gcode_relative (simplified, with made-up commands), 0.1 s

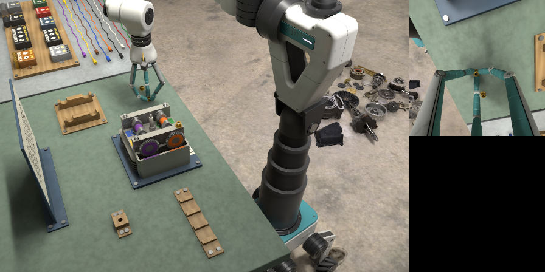R 329 -371 21, 0 0 -100, 57 -82 0, 9, tips 0 -12 199, 9 5 199, -10 5 199. Camera 760 571 777, -42 -60 -68, -82 57 0

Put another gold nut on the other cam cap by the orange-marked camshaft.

G91 G1 X2.6 Y13.7 Z16.1 A0.0 B-0.1 C9.0 S0.0
